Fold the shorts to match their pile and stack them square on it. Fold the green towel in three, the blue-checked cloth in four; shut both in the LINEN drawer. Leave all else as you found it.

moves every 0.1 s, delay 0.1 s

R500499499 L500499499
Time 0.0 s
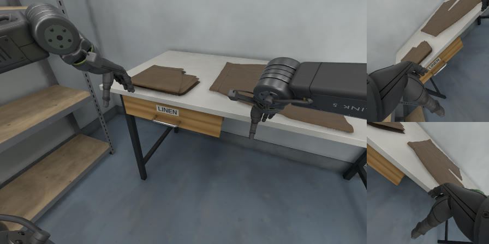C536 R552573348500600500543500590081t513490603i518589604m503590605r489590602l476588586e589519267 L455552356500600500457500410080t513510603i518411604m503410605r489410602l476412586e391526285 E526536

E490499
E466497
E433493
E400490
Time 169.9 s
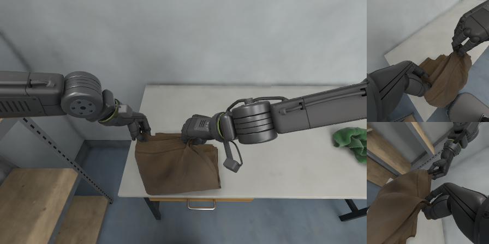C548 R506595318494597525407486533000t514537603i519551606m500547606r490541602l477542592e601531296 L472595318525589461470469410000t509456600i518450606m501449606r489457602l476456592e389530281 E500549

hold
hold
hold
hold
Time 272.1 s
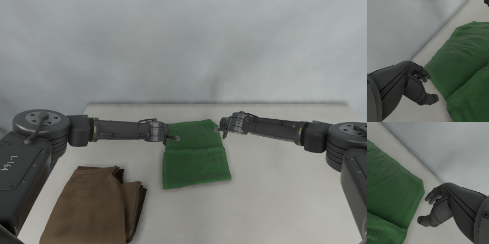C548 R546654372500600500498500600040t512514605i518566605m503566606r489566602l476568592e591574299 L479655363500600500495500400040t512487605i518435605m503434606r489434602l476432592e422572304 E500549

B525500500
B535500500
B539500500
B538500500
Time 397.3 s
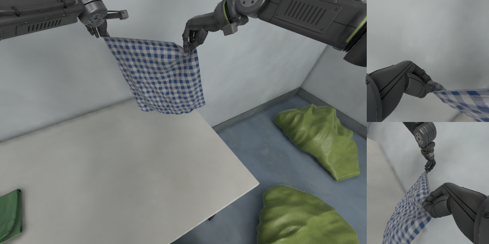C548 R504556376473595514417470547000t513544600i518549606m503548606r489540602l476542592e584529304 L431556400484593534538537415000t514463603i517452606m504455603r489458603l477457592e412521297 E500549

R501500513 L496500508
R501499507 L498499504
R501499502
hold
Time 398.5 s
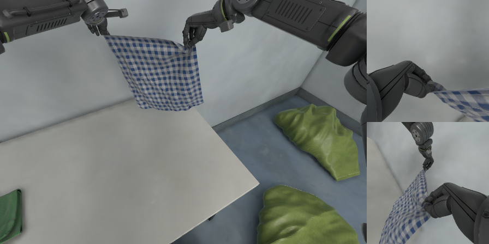C548 R504557382473595515418469548000t512544600i518549606m503549607r489540602l476542592e580531306 L430556404484593534538538416000t514463603i517452606m504455603r489458603l477457592e415523299 E500549

L498498495 B478520471
B471526464
B465531456
B460536449
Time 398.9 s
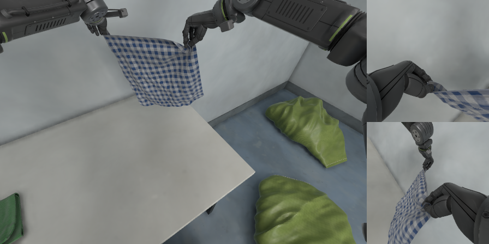C549 R504557382473595515418469548000t512544600i518549606m503549607r489540602l476542592e580531305 L430556404484593534538538416000t514463603i517452606m504455603r489458603l477457592e414523298 E500549

B457540443
B454544439
B451546435
B449548433
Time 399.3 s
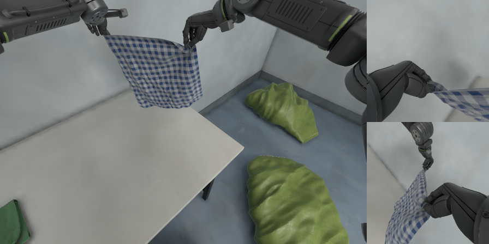C548 R504557382473595515418469548000t512544600i518549606m503549607r489540602l476542592e579531306 L430556404484593534538538416000t514463603i517452606m504455603r489458603l477457592e414523299 E500549

B449549432
B449549432
B450547434
B452545437
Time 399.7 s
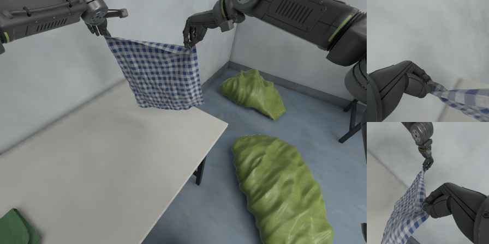C548 R504556382473595515418469548000t512543601i518549606m503549607r489540602l476542592e580531307 L430556405484593534538538416000t514463603i517452606m504455603r489458603l477457592e415523299 E500549

B455543440
B459539445
B463534451
B468529458
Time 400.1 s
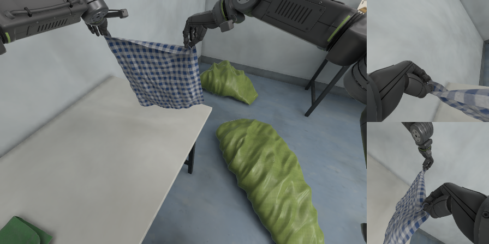C548 R504557382473595515418469548000t513543601i518549606m503548607r489540602l476542592e580531307 L430556405484593534538538416000t514463603i517452606m504455603r489458603l477457592e415524300 E500549

B474524466
B480517475
B487511483
B494505492
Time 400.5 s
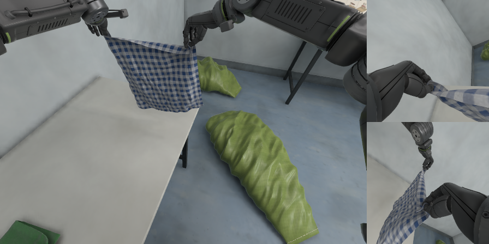C548 R504557383473595515418469548000t513543601i518549606m503548607r489540602l476542592e580531307 L430556405485593535539538416000t514463602i517452606m504455603r489458603l477457592e416524300 E500549

hold
hold
hold
hold
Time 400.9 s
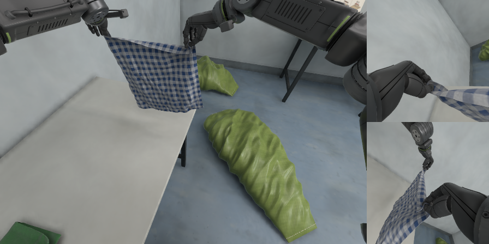C548 R504557382473595515418469548000t513543601i518549606m503548607r489540602l476542592e580531306 L430557405484593534538538416000t514463602i517452606m504455603r489458603l477457592e415524299 E500549

hold
hold
hold
hold
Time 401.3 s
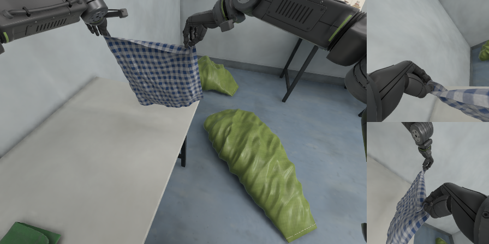C548 R504556382473595515418469548000t513543601i518549606m503548607r489540602l476542592e580531306 L430556404484593535539538416000t514463602i517452606m504455603r489458603l477457592e415523299 E500549

hold
hold
hold
hold
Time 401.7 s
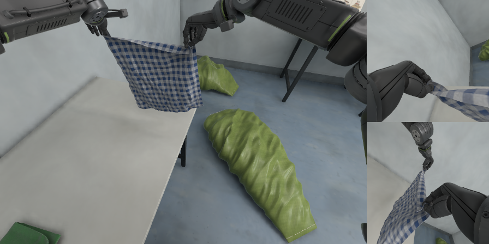C548 R504557382473595515418469548000t513543601i518549606m503548607r489540602l476542592e580531306 L430556404484593534538538416000t514463602i517452606m504455603r489458603l477457592e415523299 E500549

hold
hold
hold
hold
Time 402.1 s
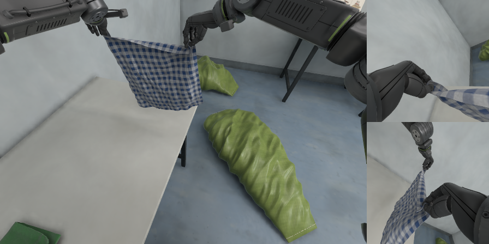C548 R504557382473595515418469548000t513543601i518549606m503548607r489540602l476542592e580531306 L430556404484593534538538416000t514463602i517452606m504455603r489458603l477457592e415523299 E500549

hold
hold
hold
hold
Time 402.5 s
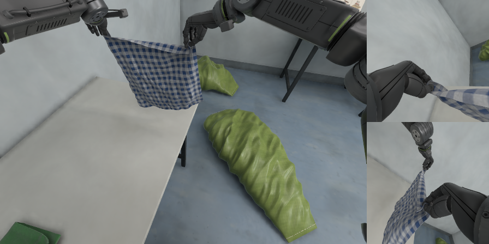C548 R504557382473595515418469548000t513543601i518549606m503548607r489540602l476542592e580531306 L430556404484593534538538416000t514463602i517452606m504455603r489458603l477457592e415523299 E500549

hold
hold
hold
R497503501 L497503502
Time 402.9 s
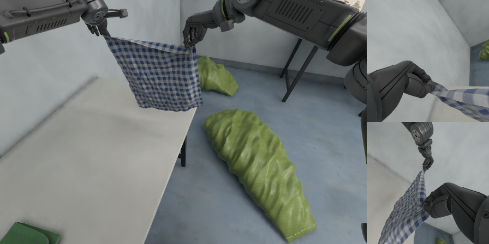C548 R504557382473595515418469548000t513543601i518549606m503548607r489540602l476542592e580531306 L430556404484593534538538416000t514463602i517452606m504455603r489458603l477457592e415523299 E500549

R492507505 L493507506
R487513510500500499500 L488514510499499500500
R484517512 L485518513
R483521512499500499500 L484521512499499499500
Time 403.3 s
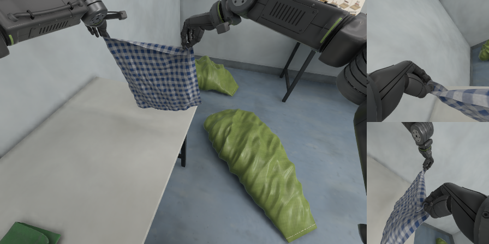C548 R502559384473595515418469548000t513543601i518549606m503548607r489540602l476542592e577532308 L428558407484593534539537416000t514463602i517452606m504455603r489458603l477457592e416525300 E500549

R484521510 L486521510499499500500
R487521507500500499500 L488520507499499500500
R489520504500500499500 L490520505499499500500
R492520502 L493520503
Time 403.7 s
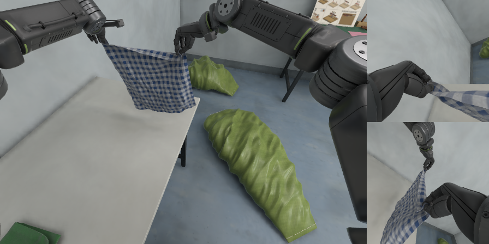C548 R496566388474596514417471548000t513543601i518549606m503548606r489540602l476542592e569537310 L423566411485593532540536416000t514463602i517452606m504455603r489458603l477457592e418531303 E500549

R495520501500500499500 L496520501499499500500
R498520497500499498500 L498521497499499500500
R500520493e500505501 L500520493499499499500
R501520487499499498500e506504499 L501520487499499499500e493503498
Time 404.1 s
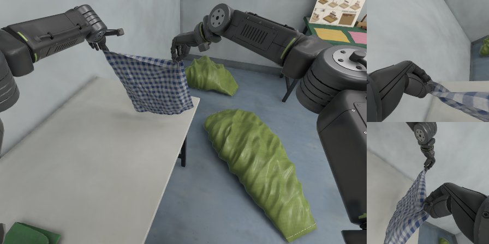C548 R494574389476596513416472547000t513543601i518549606m503548606r489540602l476542592e566541312 L420574412484594531541534416000t514463602i517452606m504455603r489458603l477457592e418535304 E500549

R500520482 L501520482498499499500e490500495
R500519479499499498500 L500519478498499499500
R500519478 L500519477498499499500
R500518478499499498500 L500517478498499499500
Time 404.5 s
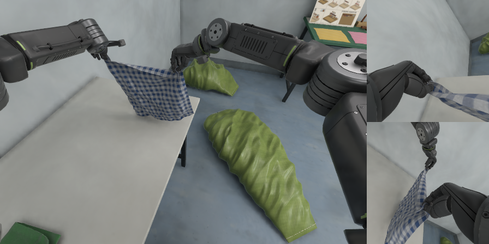C548 R494581384478597512415474547000t513543601i518549606m503548606r489540602l476542592e570542311 L420581407485595529543532415000t514463602i517452606m504455603r489458603l477457592e414535302 E500549

R500517478 L500517478498499499500
R500516478499499499500 L500516478498499499500
R500516478499499499500 L500516478498499499500
R500515477499499498500e507496497 L500514477498498499500
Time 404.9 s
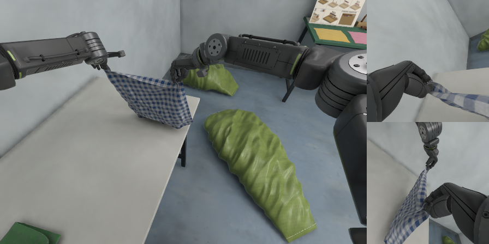C548 R494588377479597511415476546000t513543601i518549606m503548606r489540602l476542592e575542310 L420588400486595527544530415000t514463602i517452606m504455603r489458603l477457592e408536299 E500549

R500514476499499498500e507495497 L500514477497498499500
R500513476499498498500e505495498 L500514476
R500514476e505496498 L499514476498499499500
R500514476499499499500 L499514476498499499500
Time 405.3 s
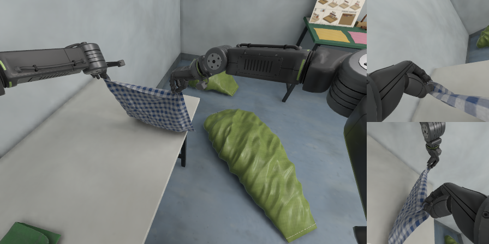C548 R494593371481598510414478545000t513543601i518548606m503548606r489540602l476542592e578540309 L420592393487596524546528416000t514463602i517452606m504455603r489458603l477457592e403536296 E500549

R499514476499499499500 L499514477497499499500
R498514476499499498500 L499514477497499499500
R498514477499498498500 L499514477
R498514476499498498500 L499514477498499499500e488510491
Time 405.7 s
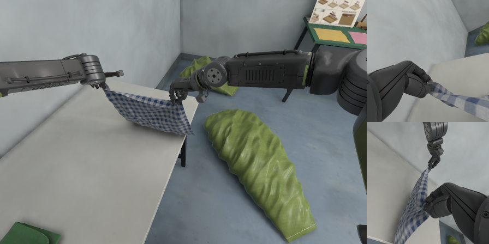C548 R493599362482598509413480544000t512543601i518548606m503548606r489540602l476542592e580537308 L420599384488597522547525415000t514463602i517452606m504455603r489458603l477457592e399537293 E500549

R499513477499498498500 L499513478498499499500
R499508484 L499509484498499499500
R500504491
hold
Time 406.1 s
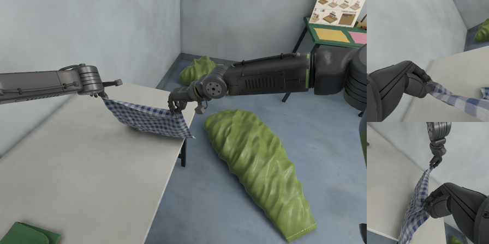C548 R493603355484598508411482543000t512543601i518548606m503548606r489540602l476542592e580534307 L419603378488597520548523415000t514463602i517452606m504455603r489458603l477457592e395540289 E500549

hold
hold
hold
hold
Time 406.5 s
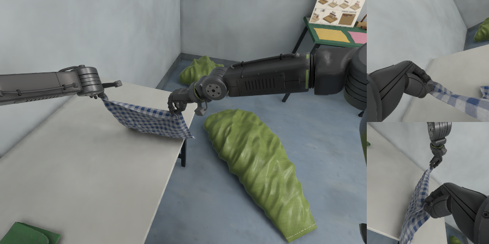C548 R493604354485599507411483542000t512543601i518548606m503548606r489540602l476542592e580534307 L419604377489598519549522415000t514463602i517452606m504455603r489458603l477457592e395540289 E500549

R501499497 L502498498
hold
hold
R500499498
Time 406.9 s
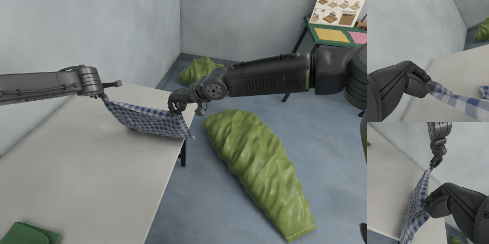C548 R493603354485599507411483543000t512543601i518548606m503548606r489540602l476542592e580534307 L420603377489598519549522415000t514463602i517452606m504455603r489458603l477457592e395540289 E500549

hold
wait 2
R500504491500499500500e497496500 L500504491500499499500
R500509483499499499500e495492500 L500508484499499499500
R499513477499498498500e495493500 L498512478498499499500
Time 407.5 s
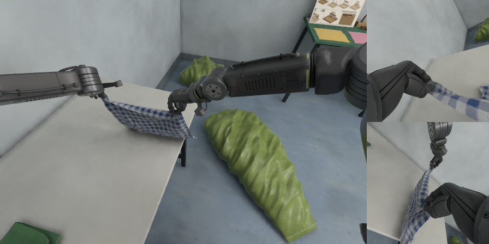C548 R493604354485599507411483542000t512543601i518548606m503548606r489540602l476542592e579533307 L420604376489598519549522416000t514463602i517452606m504455603r489458603l477457592e394540289 E500549

R498513475e496498501 L498513477498499499500
R498514475499498498500e500504501 L498514476498499499500
R497513476e502510502 L498514477498498499500
R497514476499498498500 L498513477498498499500
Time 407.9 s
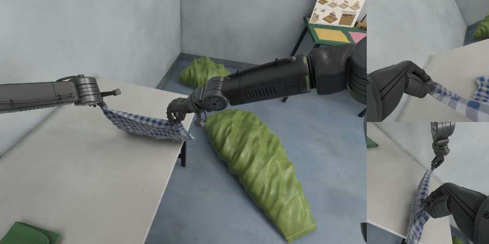C548 R492608346487599506410485541000t512543601i518548606m503548606r489540602l476542592e578531307 L419608369490598517550519416000t514463602i517452606m504455603r489458603l477457592e391542286 E500549

R497514476 L498513477498498499500
R498514476499498498500 L497513476497499499500
R497513476 L497513476497499499500
R497513476499498498500 L497513477498499499500
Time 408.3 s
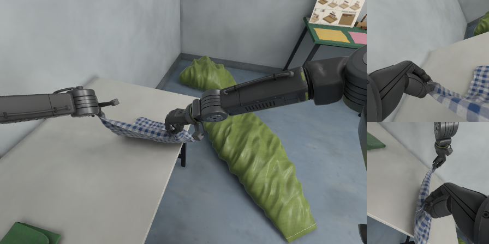C548 R491614338488599505409487539000t512543601i518548606m503548606r489540602l476542592e580536308 L418614361491599514553517417000t514463602i517452606m504455603r489458603l477457592e388544282 E500549

R496513476499498498500 L496513477498498499500
R497513476499498498500 L496513477498498499500
R496514476499498498500 L496513477498498499500
R497514476 L497513477498498499500
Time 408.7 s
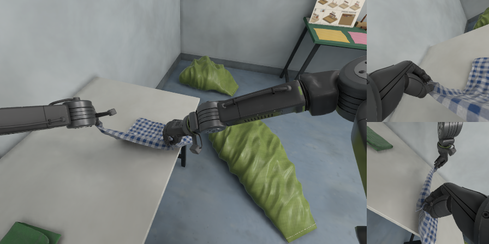C548 R490618330491600503408490537000t512543601i518548606m503548606r489540602l476542592e581543308 L417618353492599511554514417000t514463602i517452606m504455603r489458603l477457592e385546278 E500549

R496513477499498498500 L496513477498498499500e494503491
R496513477499498498500 L496513477498498498500
R495513477499498498500 L495513477
R495514477499498498500 L495513477498499499500
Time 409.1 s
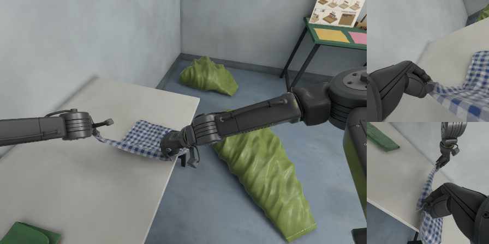C548 R488623322493600502407493535000t512543601i518548606m503548606r489540602l476542592e581548309 L415623345494599509556511418000t514463602i517452606m504455603r489458603l477457592e382548274 E500549

R495514477 L495514477497499499500
R495514477500498498500e497512502 L495513478497498499500e493511487
R495514477500498498500 L495514478498498498500e494511487
R494514477499498497500 L494514478498498499500
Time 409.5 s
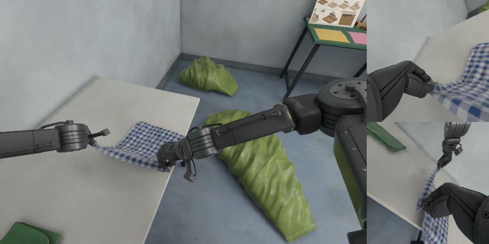C548 R487628315495600501406495533000t512543601i518548606m503548606r489540602l476542592e579555309 L413628338495600506558508419000t514463602i517452606m504455603r489458603l477457592e380550270 E500549

R494514478 L494514479498498499500
R494513480499499498500 L495513480498499499500
R496511483499499498500 L496510483498499499500
R497508486 L497508486499499499500e496508489
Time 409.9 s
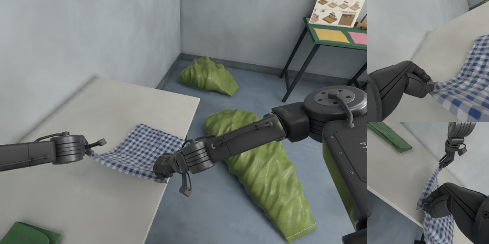C548 R484633307498600500405498531000t512543601i518548606m503548606r489540602l476542592e576560310 L411634330497600504560505420000t514463602i517452606m504455603r489458603l477457592e378553265 E500549

R498506490500499499500 L497506490
R499503494 L499503494
R500502497
hold
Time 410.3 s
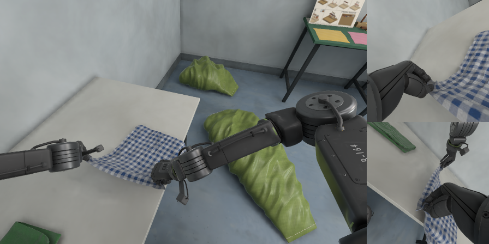C548 R483636304500600500405500530000t512543601i518548606m503548606r489540602l476542592e574563310 L410636327498600503560504420000t514463602i517452606m504455603r489458603l477457592e377555262 E500549

R501500499 L501499499
hold
L500499499
R498500498 L498500498
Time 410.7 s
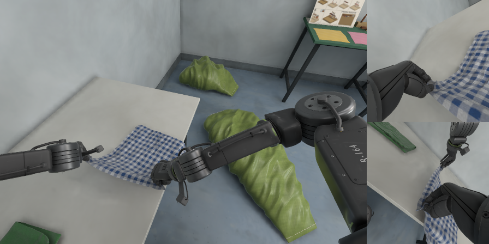C548 R483636304500600500405500530000t512543601i518548606m503548606r489540602l476542592e574563310 L410636326498600503560504420000t514463602i517452606m504455603r489458603l477457592e377555262 E500549

R495501498 L494500497
R490502497 L489502496
R486503497 L486503495
R484503496 L484503494
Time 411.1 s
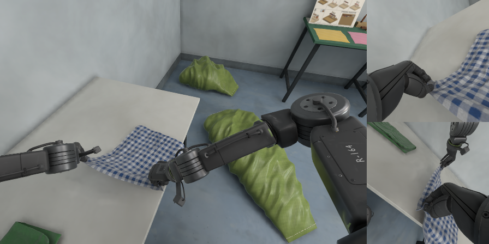C548 R481637303500600500405500530000t512543601i518548606m503548606r489540602l476542592e572564311 L407637326498600503560504420000t514463602i517452606m504455603r489458603l477457592e376555260 E500549

R484503496 L483503493
R484503495 L483503493
R484503495 L483503493
R484503495 L483503493
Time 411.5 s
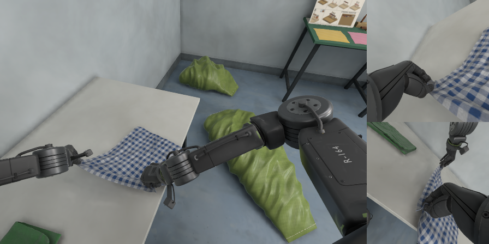C548 R475638302500600500405500530000t512543601i518548606m503548606r489540602l476542592e567566311 L401638324498600503560504420000t514463602i517452606m504455603r489458603l477457592e375555255 E500549

R484503495 L483503493
R484503495 L483502493
R484503495e481503501 L483502493
R484503494 L483502493
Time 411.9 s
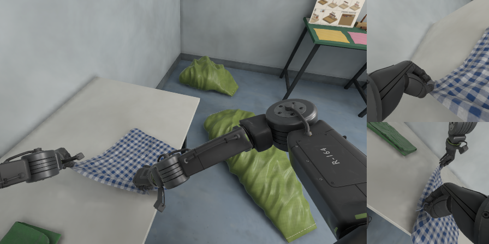C548 R469640301500600500405500530000t512543601i518548606m503548606r489540602l476542592e561569311 L395640322498600503560504420000t514463602i517452606m504455603r489458603l477457592e373555250 E500549

R484503494 L483502493
R484502494 L483502492
R483502494 L483502492
R484502494 L483502492
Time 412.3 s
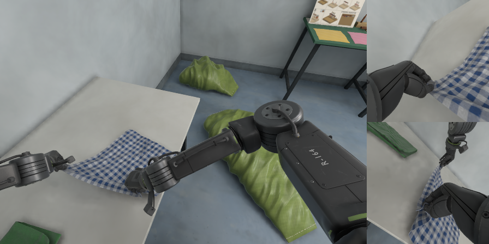C548 R463641299500600500405500530000t512543601i518548606m503548606r489540602l476542592e554570311 L389641319498600503560504420000t514463602i517452606m504455603r489458603l477457592e373555245 E500549

R484502493 L484501492
R486501494 L485501493
R488501494 L487501494
R490501495 L490500495
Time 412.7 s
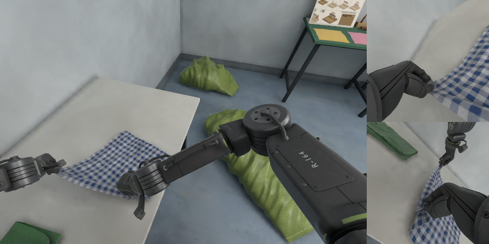C548 R457641297500600500405500530000t512543601i518548606m503548606r489540602l476542592e549572311 L383642317498600503560504420000t514463602i517452606m504455603r489458603l477457592e372555241 E500549

R493500496 L494500496
L497499497
hold
L500499499
